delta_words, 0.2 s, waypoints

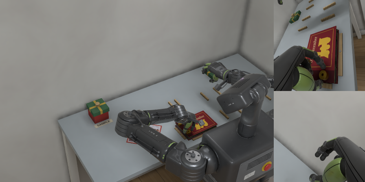R 363 1258 1617, -22 82 53, -52 -55 65, 40, tips 14 19 125, 24 75 125, 6 75 126, -10 40 66, -21 40 59. L 248 1405 1370, 0 100 1, -49 1 -87, 7, tips 3 -32 123, 27 -64 124, 7 -45 69, -10 -41 62, -21 -41 56. Base. Camera 2250, 0 64 77, 100 0 0

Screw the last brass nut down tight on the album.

R right 0 tipaway 0 close 1t500500500i500500501m501500500r500500500l500500500 L up 1 open 7t514505500i488496500m500500499r500500499l499500499 B501500500
